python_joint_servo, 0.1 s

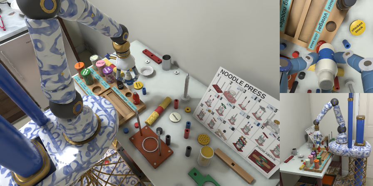R joints -24 8 -12 133 2 39 16, 365 70 192, 0 -1 -100, 100 -8 0, 29, tips 0 -23 146, 20 11 146, -19 11 145. Torso joints 565. Base. Camera 41 -524 878, 34 54 -77, 77 -63 -10
arm.servo_j([-0.427, 0.141, -0.205, 2.330, 0.030, 0.673, 0.283])
arm.gripper.move(0.029)
arm.move_thumb(0.000, -0.023, 0.146)
arm.move_index(0.020, 0.011, 0.146)
arm.move_middle(-0.019, 0.011, 0.145)
torso.move(0.565)
base.move(0.000, 0.000, 0.000)

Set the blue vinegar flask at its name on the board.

arm.servo_j([-0.520, 0.257, -0.224, 2.340, 0.107, 0.550, 0.295])
arm.gripper.move(0.014)
arm.move_thumb(0.000, -0.011, 0.141)
arm.move_index(0.005, 0.001, 0.138)
arm.move_middle(-0.004, 0.003, 0.139)
